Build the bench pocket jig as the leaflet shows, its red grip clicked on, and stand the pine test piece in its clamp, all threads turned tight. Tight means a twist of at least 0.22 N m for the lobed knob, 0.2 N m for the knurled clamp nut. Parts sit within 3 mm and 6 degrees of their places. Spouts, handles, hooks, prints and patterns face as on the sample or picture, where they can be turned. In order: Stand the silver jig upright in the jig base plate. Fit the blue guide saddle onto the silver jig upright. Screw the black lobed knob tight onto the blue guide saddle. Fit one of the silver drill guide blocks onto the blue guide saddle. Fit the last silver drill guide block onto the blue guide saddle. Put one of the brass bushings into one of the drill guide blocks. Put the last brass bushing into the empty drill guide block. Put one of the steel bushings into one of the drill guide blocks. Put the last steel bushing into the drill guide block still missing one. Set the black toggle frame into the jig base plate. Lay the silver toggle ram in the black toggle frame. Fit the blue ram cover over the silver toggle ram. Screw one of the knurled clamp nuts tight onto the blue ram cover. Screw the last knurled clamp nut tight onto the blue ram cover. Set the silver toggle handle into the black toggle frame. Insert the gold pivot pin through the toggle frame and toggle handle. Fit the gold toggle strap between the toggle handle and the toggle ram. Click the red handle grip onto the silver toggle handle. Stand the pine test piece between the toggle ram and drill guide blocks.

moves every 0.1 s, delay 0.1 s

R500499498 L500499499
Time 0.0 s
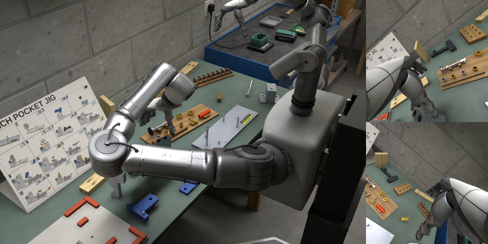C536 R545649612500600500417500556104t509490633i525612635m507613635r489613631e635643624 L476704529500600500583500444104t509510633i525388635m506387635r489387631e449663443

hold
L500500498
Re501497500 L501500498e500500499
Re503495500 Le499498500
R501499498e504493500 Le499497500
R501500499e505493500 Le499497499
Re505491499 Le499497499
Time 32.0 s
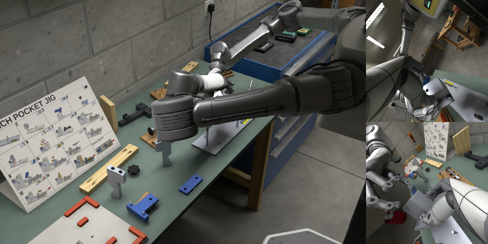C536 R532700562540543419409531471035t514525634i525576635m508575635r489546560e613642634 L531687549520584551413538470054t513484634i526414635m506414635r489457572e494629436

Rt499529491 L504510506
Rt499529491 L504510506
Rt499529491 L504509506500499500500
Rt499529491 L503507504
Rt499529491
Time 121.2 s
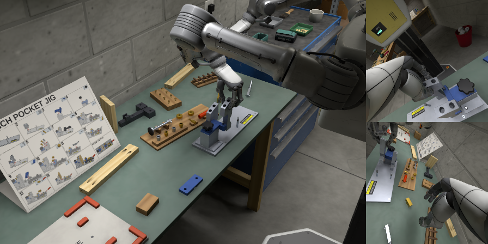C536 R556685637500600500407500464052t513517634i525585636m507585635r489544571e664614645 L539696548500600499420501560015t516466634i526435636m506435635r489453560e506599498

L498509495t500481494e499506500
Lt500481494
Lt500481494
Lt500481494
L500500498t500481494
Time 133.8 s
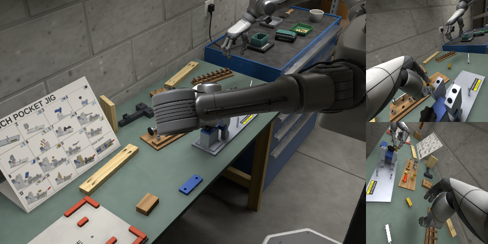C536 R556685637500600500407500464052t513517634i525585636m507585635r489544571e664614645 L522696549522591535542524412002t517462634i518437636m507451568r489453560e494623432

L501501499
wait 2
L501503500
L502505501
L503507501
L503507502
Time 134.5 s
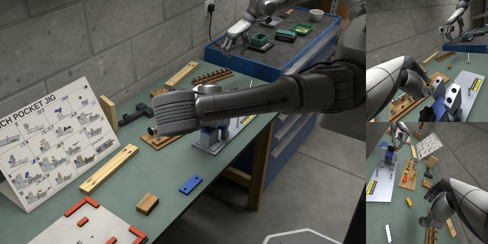C536 R556685637500600500407500464052t513517634i525585636m507585635r489544571e664614645 L522697549522591535542524412002t517462634i518437635m507451568r489453560e494624433

L503507502
L503507502
L503507502
L503507502
L503507502
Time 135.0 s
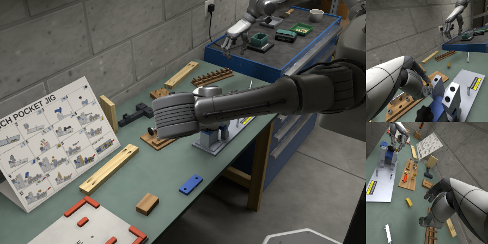C536 R556685637500600500407500464052t513517634i525585636m507585635r489544571e664614645 L523700550522591535542524412002t517462634i518437635m507451568r489453560e494627434

L503507502
hold
Lt503473489
L502504500t503473489
L501501499t503473489
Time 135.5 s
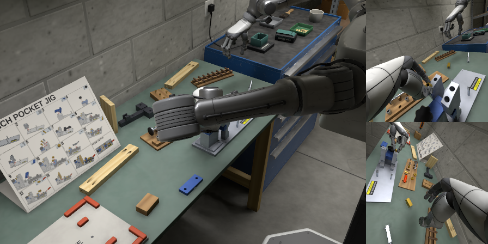C536 R556685636500600500407500464052t513517634i525585636m507585635r489544571e664614645 L523700551521591536542525413002t516462634i518437635m507451568r489453560e494628434

Lt503473489
Lt503473489
Lt503473489
Lt503473489
R501498499 Lt502479492i502521491
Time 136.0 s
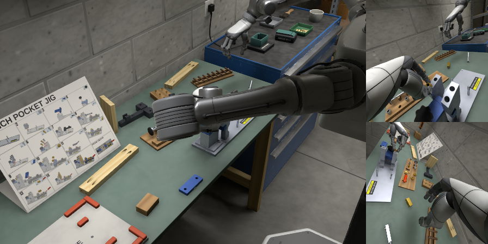C536 R556685637500600500407500464052t513517634i525585636m507585635r489544571e664614645 L523700551522591536542524412002t516462634i518437635m507451568r489453560e494628434

R501491500 Lt501493498i501507498
R502482501 Lt500501500i501500500
R503470503 Li501499500
R505464505500499500500 L501499499
R505468506 L499493497t500501500i500499500
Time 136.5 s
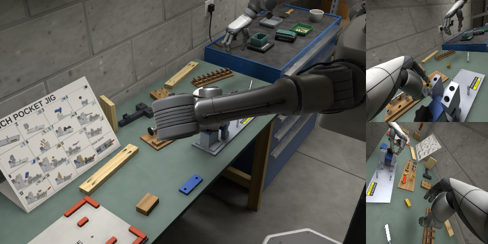C536 R557678638500600500407500464052t513517634i525585636m507585635r489544571e666611645 L523700551522591535542524412005t516464634i518435636m507451568r489453560e494628434

R505479506 L497486495t499502500i500498500
R503490503 L494481498499500501500t499507500i500494500m500501503r500501503e498476503
R502496501 L489480503497499502500t499506500i499495500m500501505r500503506
R501499500501500500500 L479486511493499503500m500500506r500503507
L470495516491499505500t500501500i499499500m500500507r500502507
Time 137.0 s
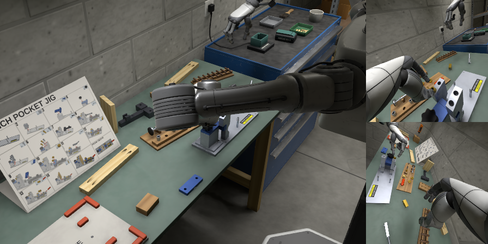C536 R558669640500600500407500463052t513517634i525585636m507585635r489544571e668607644 L520694550520592534542523412013t515470634i518429636m507452570r489455563e494619435

L467508518489499506500m500499504
L467521516488498507500m500500502r500500503
L472533514488498508500m499500502e500492548
L477539512489498508500e501501548
L483541510489498507500m500500502
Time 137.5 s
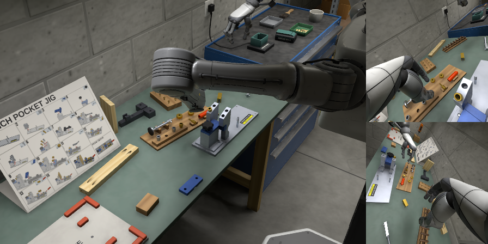C536 R558669641500600501407500463052t513517634i525585636m507585635r489544571e668607644 L503701559510598516542510410014t515471634i517428636m507452577r489457571e493607454

L487539508490498507500m500500502
L491531505493498506500
L494520502495499504500
L497509500
hold
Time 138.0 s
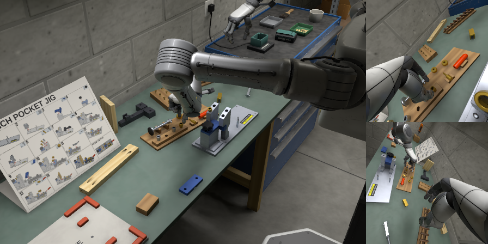C536 R558669641500600501407500463052t513517634i525585636m507585635r489544571e668607644 L496719562501600500544500410014t515471634i517428636m507453580r489457571e494612472

L501500498
hold
hold
hold
R500498498
R499498497
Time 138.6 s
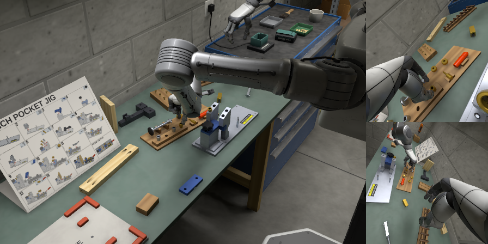C536 R558669641500600501407500463052t513517634i525585636m507585635r489544571e668607644 L496720562500600500544500410014t515471634i517428636m507453580r489457571e494612473

hold
hold
hold
L500505498
L500511498
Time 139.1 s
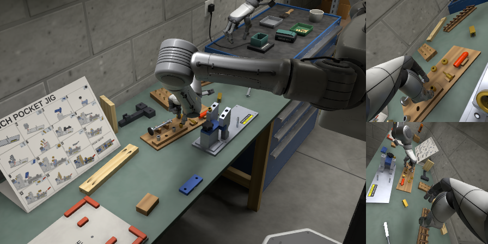C536 R558669640500600501407500463052t513517634i525585636m507585635r489544571e668607644 L496720562500600500544500410014t515471634i517428636m507453580r489457571e494612473

L500514498
L500513498e501510506
L500507498e501505505
L501502499500500500500e500503502
hold
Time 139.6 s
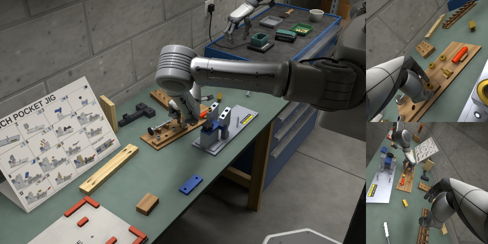C536 R558669640500600501407500463052t513517634i525585636m507585635r489544571e668607644 L496726562500600500544500410014t515471634i517428636m507453580r489457571e494617474

hold
Lt500498500i499503500
Lt501495500i500506500
Li500506500
Lt501496500i501507500
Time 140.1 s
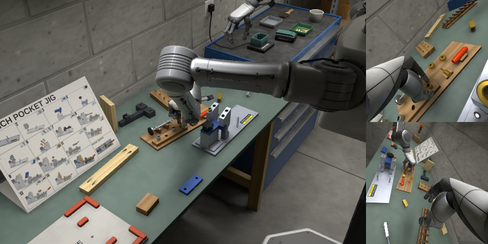C536 R558669640500600501407500463052t513517634i525585636m507585635r489544571e668607644 L496726562500600500544500410011t515469634i516431636m507453580r489457571e494617473

Lt501496500i501506500
Lt501496500i501507499
Lt500496499i501507498
Lt501486495i502517493m500500498r500500498
Lt502475490i504526488m500500496r500500497
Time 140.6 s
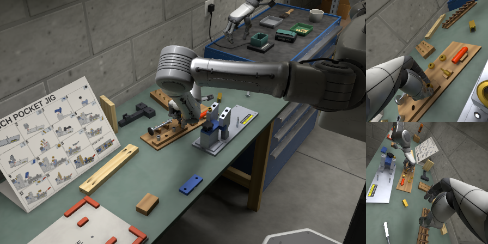C536 R558669640500600501407500463052t513517634i525585636m507585635r489544571e668607644 L496726562500600500544500410004t516465635i517437636m507452580r489457571e494617473

Lt503472489i505527487r500500497
L501498498t503472489i505527487m500500497r500500497
L501492498t503473489i503528487m500500497r500500497
L501487498t503473489m500500497r500500497
L500484498t503473489m500500497r500499497
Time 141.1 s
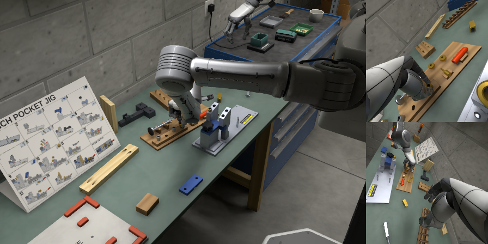C536 R558669640500600501407500463052t513517634i525585636m507585635r489544571e668607644 L496725562500600500544500410002t516464634i517438635m507452575r489456566e494616473

L500485498t503473489m500500497r500499497
L500489499t503473489m500500497r500499497
Lt503473489m500500497
Lt503473489m500500497r500499498
Lt503473489m500499498
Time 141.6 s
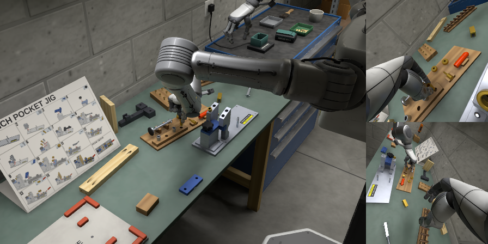C536 R558669640500600501407500463052t513517634i525585636m507585635r489544571e668607644 L496719562500600500544500410002t516464634i518438636m507452570r489455562e495611473

L501498497t503473489r500498499
L502492492501500499500t503473489
L504485486503500498500t503473489
L506474476506501496500t503473489
L509466468508501494500t503473489
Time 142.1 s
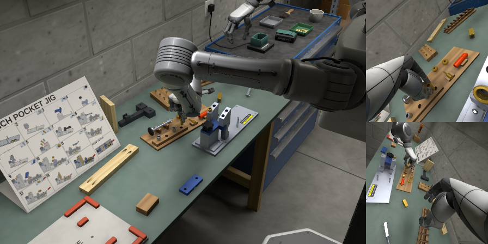C536 R558669640500600500407500463052t513517634i525585636m507585635r489544571e668607644 L496716560501600501544501410003t516464634i518438636m507451568r489453560e494610468

L513462464509501493500t503473489e499488442
L519463463509501492500t503473489e503491443
L528467466510501492500t503473489e505496443
L535472470510501492500t503473489e507504449
L543480478509502492500t503473489
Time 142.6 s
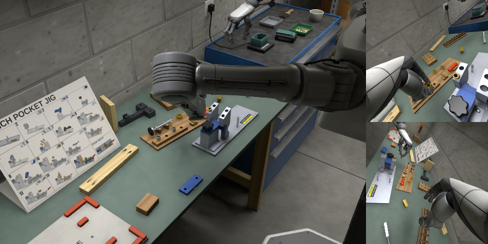C536 R558669640500600501407500463052t513517634i525585636m507585635r489544571e668607644 L505698543513598517544510411003t516464634i518438636m507451568r489453560e494605439

L548487487509502493500t503473489
L545494496508501494500t503473489
L538499502507500494500t503473489
L528504504505501496500t503473489
L518506504503501497500t503473489
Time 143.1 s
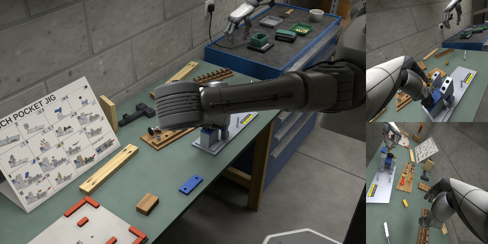C536 R558669640500600501407500463052t513517634i525585636m507585635r489544571e667607644 L527692539523592531544519412003t516464634i518438636m507451568r489453560e496616426

L509505502t503473489
Lt503473489
Lt503473489
Lt504473489
Lt504473489
L501502500501500500500t504473489
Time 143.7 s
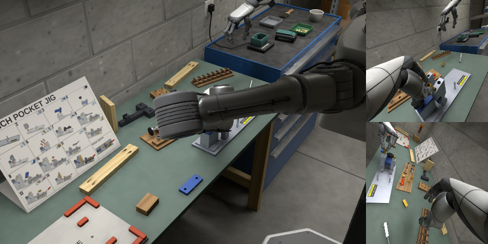C536 R558669640500600501407500463052t513517634i525585636m507585635r489544571e667607644 L532694540526591533543520412003t516464634i518438636m507451568r489453560e496621427

L502505501501499500500t504473489
L502506501t504473489
L502505501t504473489e499505507
L502503500t504473489e499502504
Lt504473489e499499503
